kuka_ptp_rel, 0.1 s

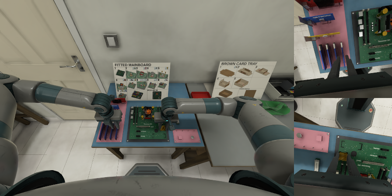R joints 57 33 -90 124 -123 91 91, 413 -106 38, 0 0 -100, 0 100 0, 31. L joints 78 45 -111 132 -117 74 -87, 403 200 77, 0 0 -100, 1 -100 0, 22. Torso joints 803. Base. Head 0 52. Camera 131 1 721, 61 0 -79, 0 -100 0

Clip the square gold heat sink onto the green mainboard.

R: PTP_REL {A1 -0.19, A2 -0.03, A3 -0.08, A4 -0.31, A5 -0.21, A6 -0.21, A7 -0.20}
R: GRIP(0.0)
L: PTP_REL {A1 0.01, A2 -0.01, A3 0.01, A4 -0.09, A5 0.07, A6 -0.03, A7 -0.08}
